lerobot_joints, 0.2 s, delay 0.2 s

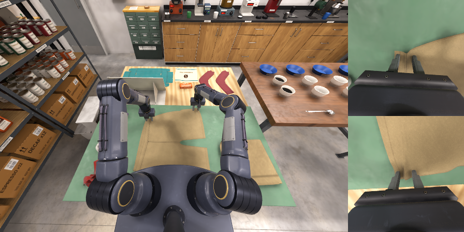R joints 10 81 24 42 -49 65 -162, 659 -186 814, 0 0 -100, 0 100 0, 33. L joints -6 64 -16 79 -10 37 8, 552 197 815, 0 0 -100, 1 -100 0, 33. Torso joints 589. Base. Head 0 55. Camera 46 0 1592, 57 0 -82, 0 -100 0
{"right_j1.pos": 9.9, "right_j2.pos": 80.9, "right_j3.pos": 23.6, "right_j4.pos": 42.4, "right_j5.pos": -49.3, "right_j6.pos": 65.2, "right_j7.pos": -161.7, "right_grip.pos": 30, "left_j1.pos": -6.1, "left_j2.pos": 64.4, "left_j3.pos": -15.5, "left_j4.pos": 79.5, "left_j5.pos": -10.4, "left_j6.pos": 37.0, "left_j7.pos": 7.9, "left_grip.pos": 30, "t1.pos": 588.8, "forward.pos": 0.0, "left.pos": 0.0, "turn_left.pos": 0.0, "pan.pos": 0.0, "tilt.pos": 55.0}

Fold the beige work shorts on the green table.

{"right_j1.pos": 9.5, "right_j2.pos": 81.5, "right_j3.pos": 23.7, "right_j4.pos": 41.8, "right_j5.pos": -49.1, "right_j6.pos": 65.3, "right_j7.pos": -161.6, "right_grip.pos": 20, "left_j1.pos": -6.4, "left_j2.pos": 64.8, "left_j3.pos": -15.3, "left_j4.pos": 79.4, "left_j5.pos": -10.2, "left_j6.pos": 36.8, "left_j7.pos": 8.2, "left_grip.pos": 20, "t1.pos": 588.3, "forward.pos": 0.1, "left.pos": -0.1, "turn_left.pos": 0.0, "pan.pos": 0.0, "tilt.pos": 55.0}
